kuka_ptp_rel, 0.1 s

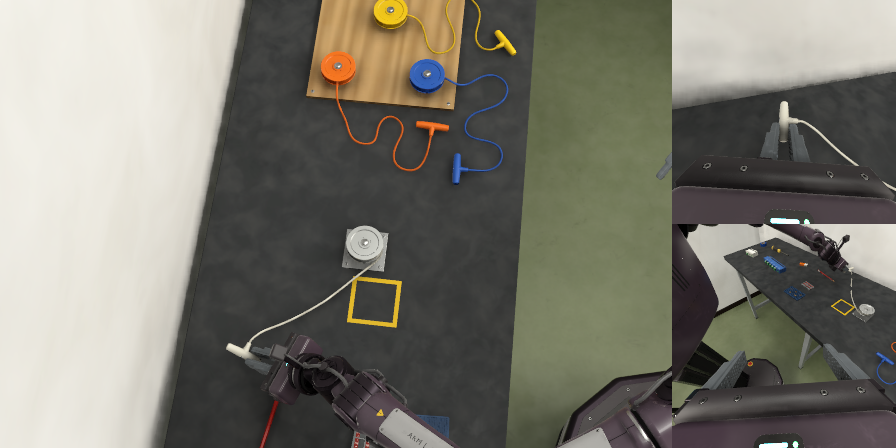R joints 63 69 -44 137 -62 32 -109, 321 -55 317, -12 77 -63, 99 17 2, 110. L joints 36 74 -58 70 -12 -16 -85, 611 633 76, 73 34 -59, 42 -91 0, 13. Torso joints 786. Camera 53 776 1854, 35 -21 -91, -61 -79 -5

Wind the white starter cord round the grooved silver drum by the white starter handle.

L: PTP_REL {A1 -0.17, A2 0.25, A3 0.00, A4 0.51, A5 0.07, A6 -0.24, A7 0.21}
L: GRIP(0.0)
